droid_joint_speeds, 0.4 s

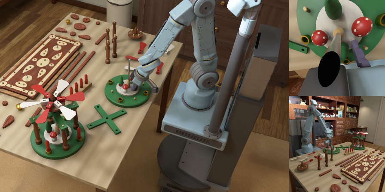R joints -35 9 4 142 -49 22 76, 350 181 52, 33 0 -94, -4 -100 -1, 34. Torso joints 372. Base. Camera -42 1327 1163, 20 -69 -69, -93 -35 8

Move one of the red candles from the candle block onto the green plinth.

[0.06, -0.22, 0.16, -0.07, 0.36, 0.29, -0.44, 0.53, 0.000, 0.000, 0.000, 0.000]
